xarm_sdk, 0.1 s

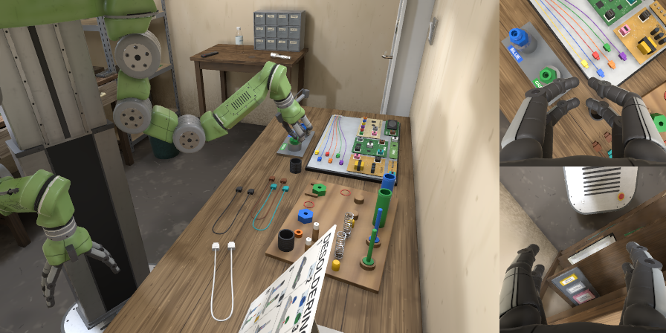R 272 -146 794, 0 0 -100, 9 100 0, 126, tips 18 -74 147, 18 74 147, -18 74 147, -18 -74 147. L 303 626 912, 11 46 -88, 97 -24 -1, 12, tips 18 15 144, 18 -13 144, -18 -12 144, -18 13 143. Base. Camera 959 -232 1427, -63 58 -51, 69 72 -3
right.set_servo_cartesian([271.7, -145.7, 794.5, 179.8, 0.0, 175.1])
right.set_gripper_position(850)
right.move_thumb(18.4, -73.8, 146.7)
right.move_index(18.4, 73.7, 146.7)
right.move_middle(-18.4, 73.7, 146.7)
right.move_ring(-18.4, -73.6, 146.7)
left.set_servo_cartesian([302.9, 626.4, 912.3, -179.5, -28.5, 75.9])
left.set_gripper_position(78)
left.move_thumb(18.4, 14.5, 144.0)
left.move_index(18.4, -13.1, 143.6)
left.move_middle(-18.4, -12.2, 143.7)
left.move_ring(-18.4, 12.8, 143.4)
base.move(0.0, 0.0, 0.0)

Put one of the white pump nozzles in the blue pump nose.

right.set_servo_cartesian([271.6, -145.6, 794.6, 179.8, 0.0, 175.1])
left.set_servo_cartesian([343.5, 587.5, 912.4, -179.7, -27.3, 70.0])
left.set_gripper_position(149)
left.move_thumb(18.4, 19.6, 146.8)
left.move_index(18.4, -19.3, 146.3)
left.move_middle(-18.4, -19.8, 146.7)
left.move_ring(-18.4, 20.1, 146.2)
base.move(-0.2, 0.1, 0.0)
